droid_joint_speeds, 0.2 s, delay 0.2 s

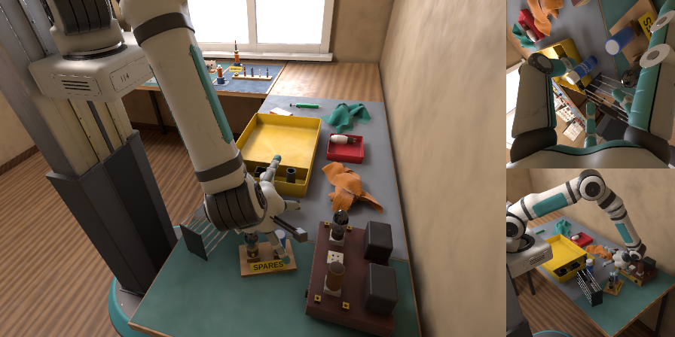R joints 34 63 91 -140 -60 -79, 515 -134 172, -1 67 -74, -97 -19 -16, 80, tips 0 -48 147, 112 -36 130, 28 39 147, -28 39 147, -112 -36 130. Torso joints 871. Base. Camera 636 -552 632, -26 74 -62, 96 29 -6

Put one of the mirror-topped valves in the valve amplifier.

[0.07, 0.41, -0.66, -0.48, -0.43, 0.31, 0.49, 0.000, 0.000, 0.000, 0.000, 0.000, 0.000, 0.000, 0.000, 0.000, 0.000, 0.000, 0.000, 0.000, 0.000, 0.000, 0.000, 0.000, 0.000, 0.00]
